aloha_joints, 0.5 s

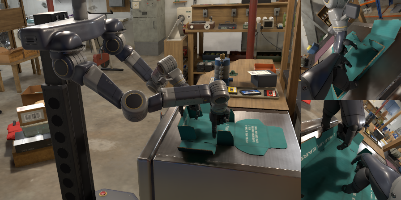R joints 8 67 -52 38 82 -80 -73, 604 -31 867, 1 1 -100, -2 100 1, 51, tips 15 1 124, 15 90 125, 6 44 75, -10 40 66, -21 39 60. L joints 13 45 -58 100 17 -93 39, 493 4 910, -1 1 -100, -97 24 1, 31, tips 15 -13 124, 15 -76 125, 6 -43 74, -10 -40 66, -21 -39 59. Torso joints 558. Base. Camera 693 -1168 1438, -28 89 -36, 96 29 -5
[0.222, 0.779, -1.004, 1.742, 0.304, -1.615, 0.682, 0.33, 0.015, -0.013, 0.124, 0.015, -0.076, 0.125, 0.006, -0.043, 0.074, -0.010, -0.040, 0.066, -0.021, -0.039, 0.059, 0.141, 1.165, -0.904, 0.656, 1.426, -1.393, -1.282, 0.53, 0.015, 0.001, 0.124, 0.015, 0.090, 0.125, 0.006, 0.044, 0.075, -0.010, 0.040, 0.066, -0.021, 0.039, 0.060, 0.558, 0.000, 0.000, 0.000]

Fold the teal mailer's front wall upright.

[0.133, 0.872, -0.940, 1.486, 0.492, -1.671, 0.633, 0.12, 0.015, -0.023, 0.124, 0.015, -0.076, 0.125, 0.006, -0.044, 0.074, -0.010, -0.041, 0.066, -0.021, -0.039, 0.060, 0.132, 1.151, -0.907, 0.626, 1.423, -1.378, -1.304, 0.37, 0.016, 0.008, 0.125, 0.015, 0.092, 0.126, 0.006, 0.044, 0.075, -0.010, 0.040, 0.066, -0.021, 0.039, 0.060, 0.557, 0.000, 0.000, 0.000]
